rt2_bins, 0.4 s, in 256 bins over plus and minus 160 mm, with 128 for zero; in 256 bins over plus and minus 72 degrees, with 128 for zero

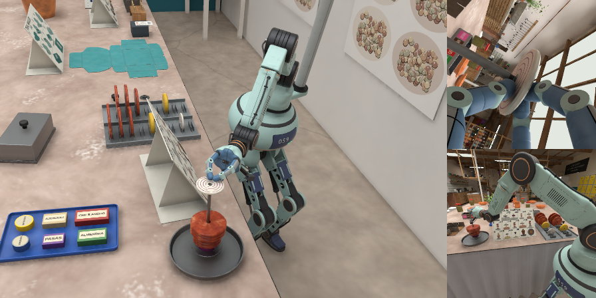R 408 -666 281, 50 -86 1, 4 3 100, 3, tips 0 -15 146, 6 4 144, -6 3 146. Base. Camera 1196 -1258 1060, -65 51 -56, 58 81 6

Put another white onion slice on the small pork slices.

0 128 128 120 128 128 128 255 128 128 128 128 128 128 128 128 128 128 128 128
